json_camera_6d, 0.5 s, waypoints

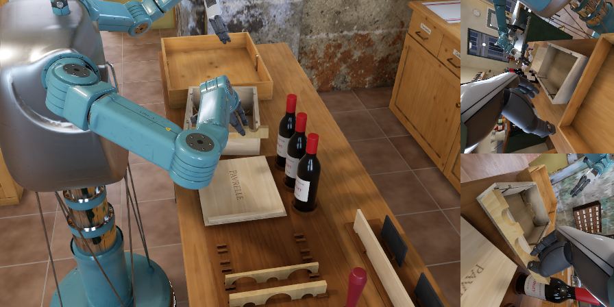R 33 -70 1364, 42 72 56, -2 -61 79, 8, tips 16 36 124, 22 59 125, 4 58 125. L -17 -412 1647, 47 70 54, 0 -61 79, 74, tips 15 -3 125, 21 -91 125, 4 -92 125. Base. Camera 924, 0 -79 -61
{"right": {"position": [0.033, -0.070, 1.364], "rotation": [-0.908, 0.341, 0.243, -0.016, -0.607, 0.794], "gripper": 0.008, "thumb": [0.016, 0.036, 0.124], "index": [0.022, 0.059, 0.125], "middle": [0.004, 0.058, 0.125]}, "left": {"position": [-0.017, -0.412, 1.647], "rotation": [-0.882, 0.372, 0.288, 0.001, -0.611, 0.792], "gripper": 0.074, "thumb": [0.015, -0.003, 0.125], "index": [0.021, -0.091, 0.125], "middle": [0.004, -0.092, 0.125]}, "base": [0.000, 0.000, 0.000]}

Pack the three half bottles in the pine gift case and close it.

{"right": {"position": [0.009, -0.128, 1.464], "rotation": [-0.907, 0.337, 0.251, -0.008, -0.609, 0.793], "gripper": 0.000, "thumb": [0.018, 0.050, 0.119], "index": [0.021, 0.048, 0.122], "middle": [0.004, 0.053, 0.123]}, "left": {"position": [-0.017, -0.412, 1.647], "rotation": [-0.882, 0.373, 0.288, 0.001, -0.610, 0.793], "gripper": 0.074, "thumb": [0.016, -0.002, 0.125], "index": [0.021, -0.091, 0.125], "middle": [0.004, -0.092, 0.125]}, "base": [0.000, 0.000, 0.000]}
